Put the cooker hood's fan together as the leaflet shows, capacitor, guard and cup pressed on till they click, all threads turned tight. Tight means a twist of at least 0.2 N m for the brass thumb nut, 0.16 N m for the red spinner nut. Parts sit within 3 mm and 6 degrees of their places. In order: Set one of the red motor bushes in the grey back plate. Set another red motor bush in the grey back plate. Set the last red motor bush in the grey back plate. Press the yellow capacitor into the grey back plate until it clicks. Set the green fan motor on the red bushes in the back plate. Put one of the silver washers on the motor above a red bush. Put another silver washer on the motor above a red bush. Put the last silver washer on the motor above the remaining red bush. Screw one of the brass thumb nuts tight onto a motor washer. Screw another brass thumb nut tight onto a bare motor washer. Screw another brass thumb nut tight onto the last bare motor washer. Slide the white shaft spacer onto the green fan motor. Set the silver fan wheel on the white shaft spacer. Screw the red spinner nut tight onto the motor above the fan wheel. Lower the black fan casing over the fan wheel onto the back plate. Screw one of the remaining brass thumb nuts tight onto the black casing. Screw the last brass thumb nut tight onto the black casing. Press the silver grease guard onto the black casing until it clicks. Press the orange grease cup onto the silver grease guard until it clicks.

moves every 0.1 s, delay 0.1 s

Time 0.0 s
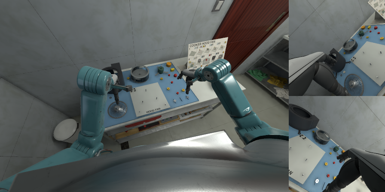C556 R557611346500600500482500598096t515488623i521606624m504606625e600593269 L464597323500600500518500402096t515512623i521394624m504394625e444603259 E489556

hold
B503497501
B511490505
B521480509
B531471513
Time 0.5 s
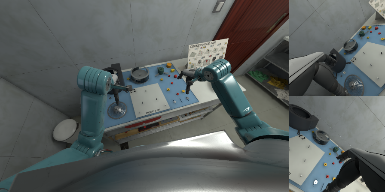C556 R557610347500600501482500598096t515488623i521606624m504606625e600594269 L464597324500600500518500402096t515512623i521394624m504394625e444603259 E489556

B538465516
B542461517
B542460518
B540462517
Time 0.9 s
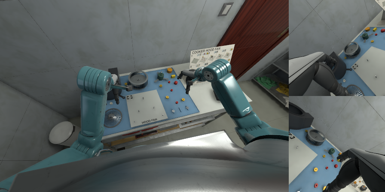C556 R557610346500600500482500598096t515488623i521606624m504606625e598593266 L464597323500600500518500402096t515512623i521394624m504394625e442603256 E489556

B536467515
B529474512
B520482509
B509491504
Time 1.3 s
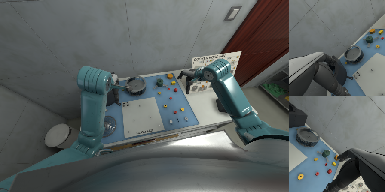C556 R557611346500600500482500598096t515488623i521606624m504606625e600593269 L464598323500600500518500402096t515512623i521394624m504394625e443603258 E489556

hold
hold
hold
hold
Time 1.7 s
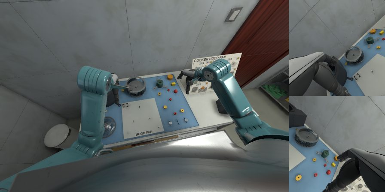C556 R557610346500600500482500598096t515488623i521606624m504606625e600593270 L464597324500600500518500402096t515512623i521394624m504394625e444603259 E489556

hold
hold
hold
hold
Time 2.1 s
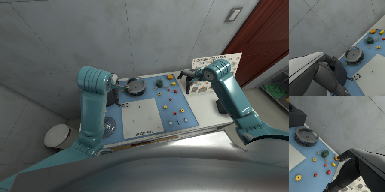C556 R557610346500600500482500598096t515488623i521606624m504606625e600593270 L464597323500600500518500402096t515512623i521394624m504394625e444603259 E489556

hold
E503498
E518487
E537475
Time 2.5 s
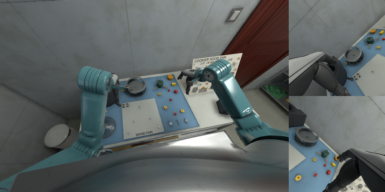C555 R559611345500600500484500599096t515488623i521606624m504606625e601594267 L466598324500600500516500401096t515512623i521394624m504394625e444604260 E490555

E545469
E535476
hold
hold
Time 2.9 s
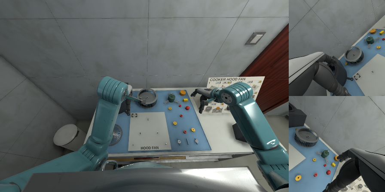C549 R576613332500600500500500600096t515488623i521606624m504606625e605596249 L480600326500600500500500400096t515512623i521394624m504394625e449605266 E500549

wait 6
Ri501500500m501500500
Ri502500500
Ri502500500m502500500
hold
hold
hold
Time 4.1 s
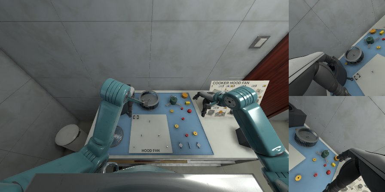C549 R577613331500600500501500600096t515488623i523605624m506606625e605596248 L481600326500600500499500400096t515512623i521394624m504394625e449606266 E500549

hold
R500507502500499500500t500502501i500495501m500498500 L495498500500502500500
R500517505500498500500t500507501i500489501m500492500 L488499500500506500500
R499532508500496500500t500512501i501486501m500488500 L476509500500512500500e464505497
R499546511500495500500t500513501i501488500m500488500 L466522499500517500500e435506491
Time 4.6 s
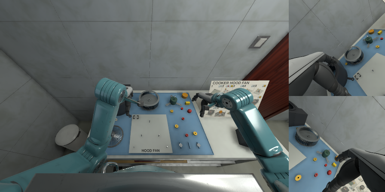C548 R577620333500600500497500600088t515494624i524594626m506599625e603597246 L476601326500600500490500401096t515512623i521394624m504394625e442607266 E500549

R498556513500494500500i500489500m500488500 L459532498500520500500e426504479
R498560514500493500500i500489500m500488500 L456538498500522500500
R499562514501493500500t500503498i500489500m500488500 L457541498500522499500
R500562514501494500500t500508499i500489500m500488500 L458542499499521499500
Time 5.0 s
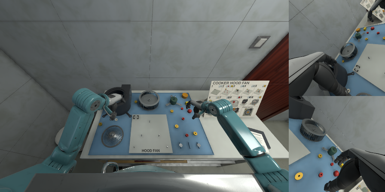C549 R576642338500600499489501599065t515504625i524582626m506585625e600600246 L460614326499600500463500407096t515512623i521394624m504394625e420608258 E500549

R499555512501495500500t500510500i500489500m500488500 L459543499499521500500
R499545510501495500500t500511500i500494500m500493500 L460544499500520500500
R500532507t500511500i500496500m500495500 L461545499501519500500
R500519504500499500500t500511500m500496500 L464545499501518500500e481490489
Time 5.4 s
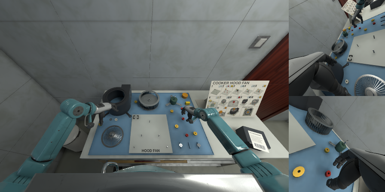C549 R576665343500600500481500598039t515517625i524570626m506572625e594603251 L440635325500600500434500425096t515512623i521394624m504394625e398602244 E500549

R500509502t500509499i499494499m500494499 L470540499500515500500e489494495
Rt500501500i500500499m500499500 L478534499500511500500
Rt500502500i500500499m500499500 L487525499500507500500
Rt500501500i500503500m500501500 L494516499500504500500
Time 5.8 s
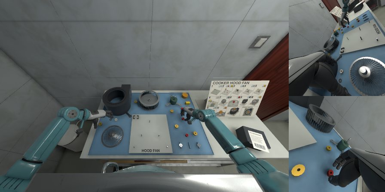C549 R576667344500600500481500598030t515523624i524568625m506568625e593603252 L430650325500600500422500437096t515512623i521394624m504394625e395600243 E500549

Rt500501500 L498507500
Ri500501501
L501500500
hold
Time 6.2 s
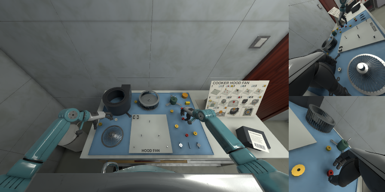C549 R576667344500600500481500598030t515524624i524569625m506569625e593603251 L430652325500600500421500438096t515512623i521394624m504394625e395600243 E500549

hold
R500499500 L500499500
Re502504499 Le499504500
Re503508498 Le497507500
Re505511498 Le496510501
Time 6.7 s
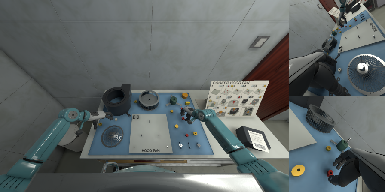C548 R576666344500600500481500598030t515524624i524569626m506569625e593603251 L430651325500600500421500438096t515512623i521394624m504394625e395601243 E500549

Re506512498 Le495511501
R500499500e506515498 L500499500e494513502
Re507516498 Le494514502
Re507517499 Le494515503
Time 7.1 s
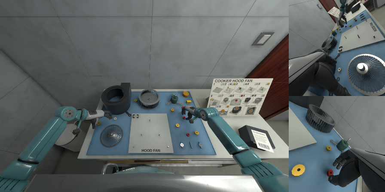C548 R576659342500600500481500598030t515524624i524569626m506569625e596603249 L430644324500600500421500438096t515512623i521394624m504394625e392599242 E500549

Re507517500 Le494516503
Re507517500 Le494516504
Re507517501 Le493515504
Re507517501 L500500500e493515505
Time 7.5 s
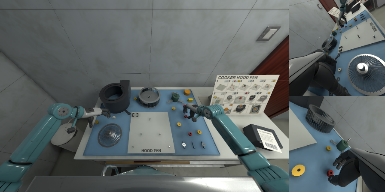C549 R576652341500600500481500598030t515524624i524569626m506569625e598601247 L430636322500600500421500438096t515512623i521394624m504394625e390597241 E500549

R500500500e506515502 Le495515505
Re506513502 Le496512504
Re504511502 L500500500e496510504
R500501500e503509501 L500501500e497508503
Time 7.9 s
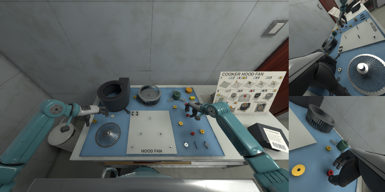C549 R576643338500600500481500598030t515524624i524569626m506569625e601599245 L430628320500600500421500438096t515512623i521394624m504394625e388595241 E500549

Re502506501 L500501500e498505502
L500501500
hold
hold
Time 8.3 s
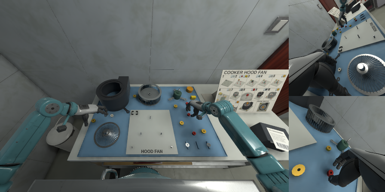C549 R576640337500600500481500598030t515524624i524569626m506569625e602598245 L430625319500600500421500438096t515512623i521394624m504394625e387594241 E500549

hold
R499505500500499500500
R499509500t500502500i500496500m500498500
R500510500t500505500i500494500m500496500
R500510500i500494500m500496500
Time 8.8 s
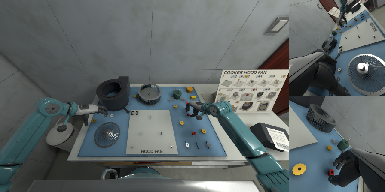C549 R576642337500600500480500598029t515525624i524568626m506568625e601599245 L430625319500600500421500438096t515512623i521394624m504394625e387594241 E500549

R500508500t500504500i500494500m500496500
R500505500t500504500i500494500m500496500
R500503499t500504500i500494499m500496500
Rt500504500i500494499m500496500
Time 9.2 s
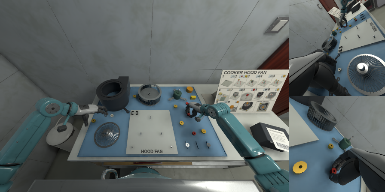C549 R576645337500600500480500598016t516530624i524560626m506562625e600599244 L430625319500600500421500438096t515512623i521394624m504394625e387594241 E500549

R500501500t500499500i500499500m500496500
Rt500502500i500499500m501500500
Rt500507498i499497499m500499499
Rt501513496i499495498m500497498
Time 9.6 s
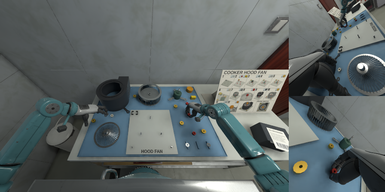C549 R576645337500600500480500598014t515530625i524558626m506560625e600599245 L430625319500600500421500438096t515512623i521394624m504394625e387594241 E500549

R500500500t501510497
R499493500i499495498m500496498
R496485497
R483478489t501509498
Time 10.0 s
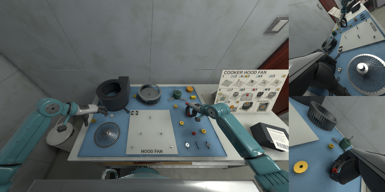C549 R576644337500600500480500598012t515533624i524558625m506561625e601599245 L430625319500600500421500438096t515512623i521394624m504394625e387594241 E500549

R468475479
R456477471
R450482467t502511497m499495499
R447487466t502512496i499494498m499495498
